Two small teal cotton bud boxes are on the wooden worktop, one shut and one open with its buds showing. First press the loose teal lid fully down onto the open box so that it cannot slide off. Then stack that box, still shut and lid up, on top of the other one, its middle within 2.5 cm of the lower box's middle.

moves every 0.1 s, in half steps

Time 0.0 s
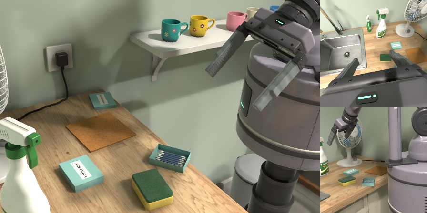C529 R538570395440573467441488580110e598460467

hold
R496502504500502500500
R489506511500506500500
R478512524502512498500
R465518537502520496500
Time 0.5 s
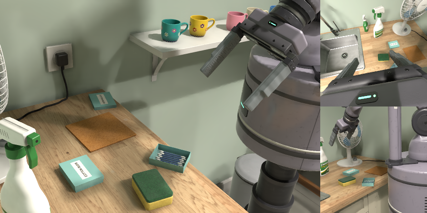C529 R534571399439574472446488584110e597461467

R452524550502526496500
R442530560504532496500
R441532565504536494500
R441534567504536494500
R443534568504536496500
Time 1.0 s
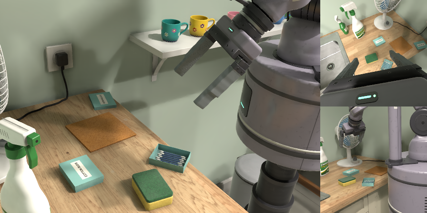C529 R518580416438578492473489596110e589463462

R443534568504536496500
R445534566502538498500
R445534568502538498500
R447534568502536498500
R447534570502536498500
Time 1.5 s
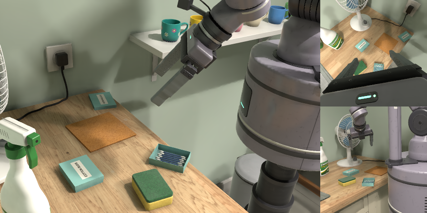C529 R503590434442581514507488599110e577468457

R449534570500536498500
R449536570500536500500
R449536572500536500500
R451536572500536500500
R451538572500538502500
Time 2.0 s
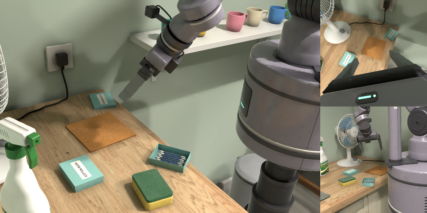C529 R489600454452582532539488591110e561477456

R453540572498536502484
R455540574498536502500
R456540576498536504500
R456542576498536504500
R458542577498536504500
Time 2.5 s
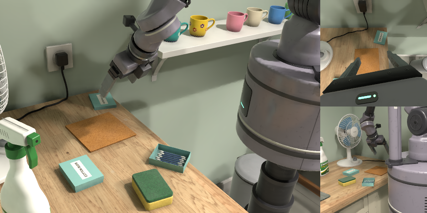C529 R477611474464582544568491572094e545488460

R460544579496534506500
R460544579496534506500
R462544579496534506500
R464546581497534508500
R470544574499530508500
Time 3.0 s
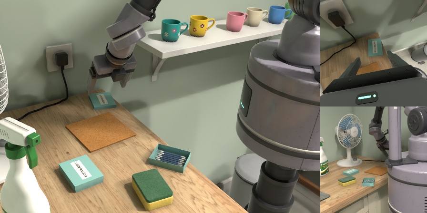C529 R466624496476582551589497546094e531503469

R475538566498524506500
R482530550500514506500
R488520531500508504500
R493510517
hold
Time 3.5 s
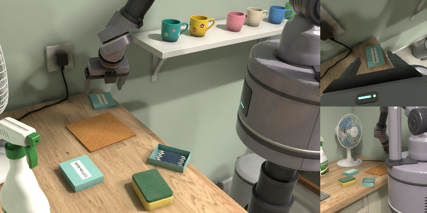C529 R463630506479582553593500537094e526511476

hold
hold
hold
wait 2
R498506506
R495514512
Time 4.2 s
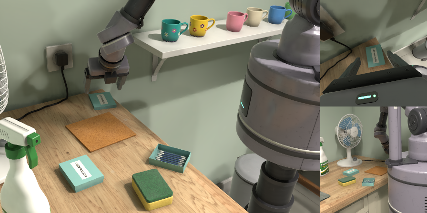C529 R463630506479582553593500537094e526512476

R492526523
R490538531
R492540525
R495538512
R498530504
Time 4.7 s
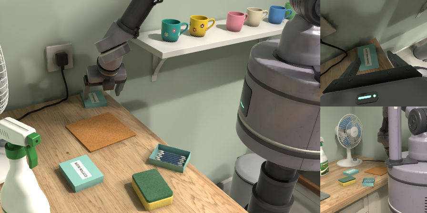C529 R461640512479582553593500537094e523520479

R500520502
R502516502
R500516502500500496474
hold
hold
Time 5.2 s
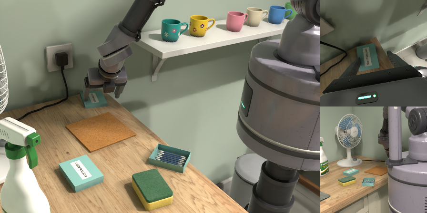C529 R460641512477582553593502537093e522521479

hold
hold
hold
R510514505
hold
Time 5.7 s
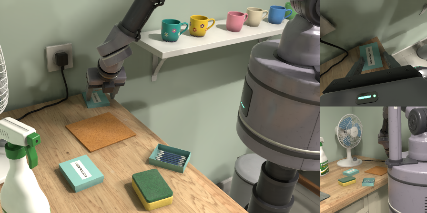C529 R459641512476582552593503537069e522521479

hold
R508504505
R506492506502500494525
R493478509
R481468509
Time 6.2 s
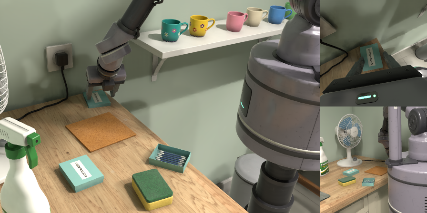C529 R459638513478582553593501538071e523519480

R477478510
R479492508
R486498505
hold
hold
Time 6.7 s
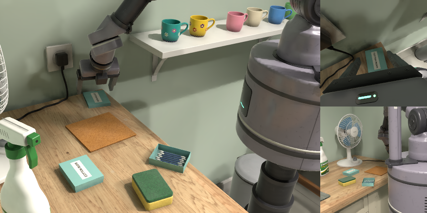C529 R455635514479582553593500537094e522520481

hold
hold
R502508502
R504514504
R502522502500498500500
R500528500
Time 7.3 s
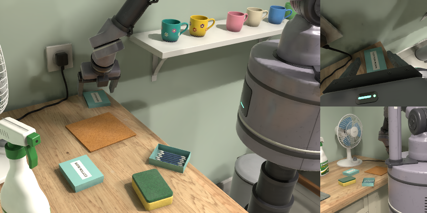C529 R455638515478582553593500538094e522522481

R500524500
R500518500
R500510500
hold
R500500500
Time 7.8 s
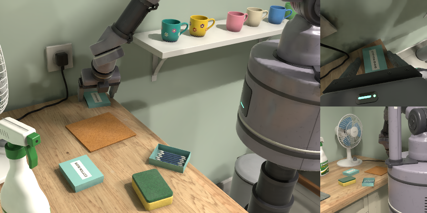C529 R455643515478582553592500538094e521525481

R500500500500500500474
hold
R500500500
hold
hold
hold
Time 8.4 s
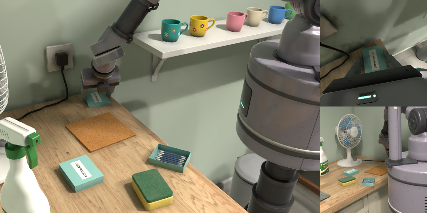C529 R455642515478582553592500538072e521525481

hold
hold
R502490498500500500494
R506476494
R517462483500496500500
R532458468502492498500
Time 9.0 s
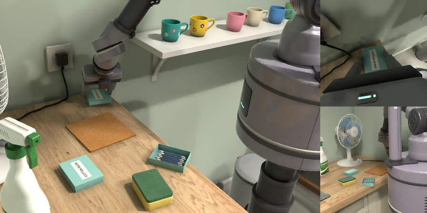C529 R457638513477582553592501540072e523519480

R546464446504484498500
R559474429504478498500
R566484423504476498500
R570492422504474498500
R570498422504474498500
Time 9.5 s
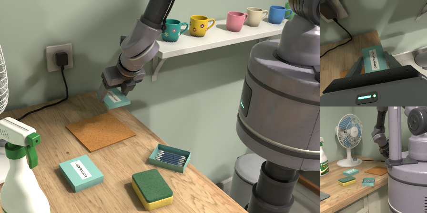C529 R473631495466580550582499558072e530505469

R568500421504476498500
R568502421504476498500
R570504421504474498500
R568502421502474498500
R568502421502474498500
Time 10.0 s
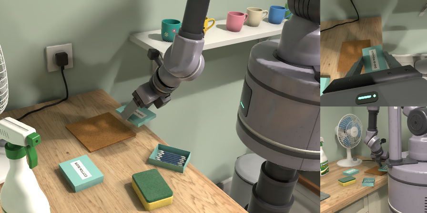C529 R492631473455578543565496575072e539500452

R568504421504474498500
R568504421504474500500
R570502419504474498500
R570502419504474498500
R568504419502474498500
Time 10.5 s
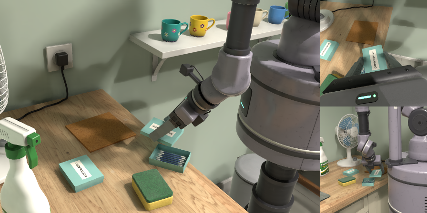C529 R511631451446577534545492589072e553499433

R566504421502474498500
R561504429502482498500
R552504442500490498500
R537504459500496498500
R522502474
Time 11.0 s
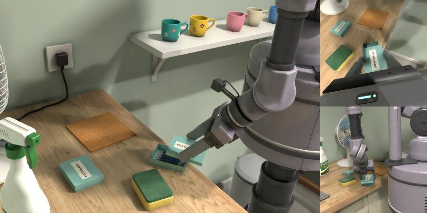C529 R526632434442577528532490594072e569500421

R511502487
hold
hold
hold
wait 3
R490502503
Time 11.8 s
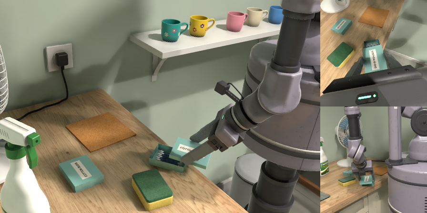C529 R527632433443577527532490594072e570500420

R478504506
R465510511
R455514515500502502500
R457514513
R467514511
